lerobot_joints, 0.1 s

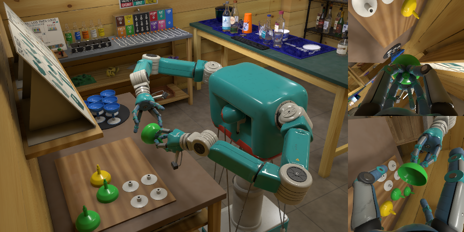R joints 91 59 -65 101 116 -43 38, 512 -37 227, 21 81 -55, 88 9 46, 100, tips 0 -56 123, 96 0 108, 0 57 123, -96 0 108. L joints 67 61 -48 114 -91 29 89, 518 65 210, 41 -86 -29, 90 43 -1, 10, tips 0 10 121, 10 0 122, 0 -13 123, -13 0 123. Torso joints 319. Base. Camera 894 981 871, -38 -78 -49, -89 46 -5
{"right_j1.pos": 91.1, "right_j2.pos": 58.6, "right_j3.pos": -65.3, "right_j4.pos": 101.3, "right_j5.pos": 115.6, "right_j6.pos": -42.5, "right_j7.pos": 37.7, "right_grip.pos": 79, "right_thumb_x.pos": 0.0, "right_thumb_y.pos": -56.5, "right_thumb_z.pos": 123.2, "right_index_x.pos": 95.9, "right_index_y.pos": 0.0, "right_index_z.pos": 108.3, "right_middle_x.pos": 0.0, "right_middle_y.pos": 57.0, "right_middle_z.pos": 123.3, "right_ring_x.pos": -96.1, "right_ring_y.pos": 0.0, "right_ring_z.pos": 108.4, "left_j1.pos": 67.1, "left_j2.pos": 60.9, "left_j3.pos": -48.2, "left_j4.pos": 113.6, "left_j5.pos": -91.3, "left_j6.pos": 29.1, "left_j7.pos": 89.4, "left_grip.pos": 8, "left_thumb_x.pos": 0.0, "left_thumb_y.pos": 10.2, "left_thumb_z.pos": 121.4, "left_index_x.pos": 9.8, "left_index_y.pos": 0.0, "left_index_z.pos": 122.4, "left_middle_x.pos": 0.0, "left_middle_y.pos": -12.9, "left_middle_z.pos": 123.3, "left_ring_x.pos": -13.1, "left_ring_y.pos": 0.0, "left_ring_z.pos": 122.8, "t1.pos": 319.4, "forward.pos": 0.0, "left.pos": 0.0, "turn_left.pos": 0.0}

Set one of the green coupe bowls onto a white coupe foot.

{"right_j1.pos": 90.9, "right_j2.pos": 58.7, "right_j3.pos": -65.2, "right_j4.pos": 101.2, "right_j5.pos": 115.8, "right_j6.pos": -42.6, "right_j7.pos": 37.4, "right_grip.pos": 79, "right_thumb_x.pos": 0.0, "right_thumb_y.pos": -56.0, "right_thumb_z.pos": 123.4, "right_index_x.pos": 95.4, "right_index_y.pos": 0.0, "right_index_z.pos": 108.8, "right_middle_x.pos": 0.0, "right_middle_y.pos": 57.2, "right_middle_z.pos": 123.1, "right_ring_x.pos": -95.8, "right_ring_y.pos": 0.0, "right_ring_z.pos": 109.0, "left_j1.pos": 67.3, "left_j2.pos": 60.6, "left_j3.pos": -48.3, "left_j4.pos": 113.4, "left_j5.pos": -91.5, "left_j6.pos": 29.1, "left_j7.pos": 89.6, "left_grip.pos": 0, "left_thumb_x.pos": 0.0, "left_thumb_y.pos": 4.1, "left_thumb_z.pos": 117.9, "left_index_x.pos": 0.6, "left_index_y.pos": 2.0, "left_index_z.pos": 117.2, "left_middle_x.pos": -1.0, "left_middle_y.pos": 1.2, "left_middle_z.pos": 116.1, "left_ring_x.pos": 1.8, "left_ring_y.pos": 2.0, "left_ring_z.pos": 113.9, "t1.pos": 319.3, "forward.pos": 32.7, "left.pos": 0.5, "turn_left.pos": 0.6}
